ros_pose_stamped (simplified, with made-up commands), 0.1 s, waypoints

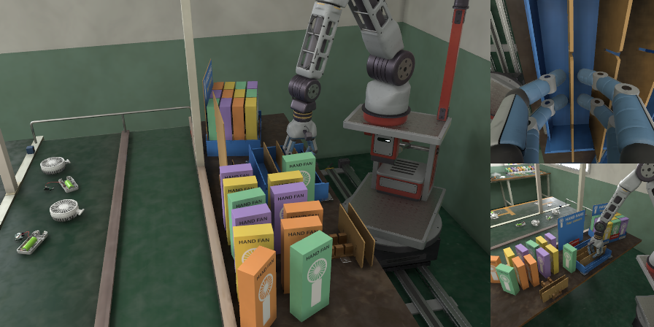R 684 -171 74, 5 -3 -100, 65 -76 6, 13, tips 18 -15 147, 18 15 146, -18 14 146, -18 -14 146. Base. Camera 1988 414 834, -75 -46 -47, -50 86 -4
pose: {position: {x: 0.6844, y: -0.1713, z: 0.0738}, orientation: {x: 0.937, y: 0.348, z: 0.017, w: 0.024}}
gripper: {position: 0.0133}
thumb: {thumb_x: 0.0184, thumb_y: -0.0148, thumb_z: 0.1469}
index: {index_x: 0.0184, index_y: 0.0145, index_z: 0.1465}
middle: {middle_x: -0.0184, middle_y: 0.0140, middle_z: 0.1460}
ring: {ring_x: -0.0184, ring_y: -0.0143, ring_z: 0.1459}
base: {forward: 0.0000, left: 0.0000, turn_left: 0.000}

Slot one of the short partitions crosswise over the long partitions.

pose: {position: {x: 0.6899, y: -0.1647, z: 0.1269}, orientation: {x: 0.937, y: 0.348, z: 0.020, w: 0.024}}
gripper: {position: 0.0164}
thumb: {thumb_x: 0.0184, thumb_y: -0.0163, thumb_z: 0.1469}
index: {index_x: 0.0184, index_y: 0.0151, index_z: 0.1464}
middle: {middle_x: -0.0184, middle_y: 0.0159, middle_z: 0.1461}
ring: {ring_x: -0.0184, ring_y: -0.0158, ring_z: 0.1469}
base: {forward: 0.0002, left: 0.0002, turn_left: 0.000}
